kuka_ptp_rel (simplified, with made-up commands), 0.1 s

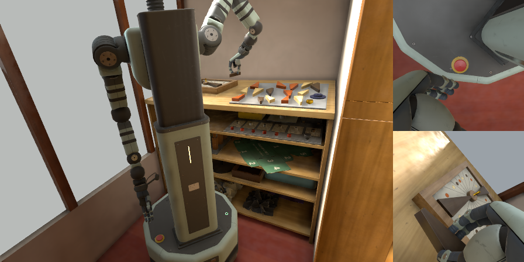R joints 153 31 -75 118 -61 -23 -81, 287 -467 925, 0 -1 -100, 87 49 -1, 23, tips 13 20 105, 20 55 105, 5 57 106, -9 37 47. L joints 25 3 6 56 3 0 -5, -79 202 419, -92 0 -39, -39 -1 92, 81, tips 13 10 103, 18 -89 104, 3 -90 105, -11 -90 102. Torso joints 691. Base. Camera -872 182 1144, 87 -27 -40, -34 -93 -10

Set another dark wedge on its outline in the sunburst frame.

R: GRIP(7.8)
SET_base({forward 0.1, left 0.0, turn_left 0.68})
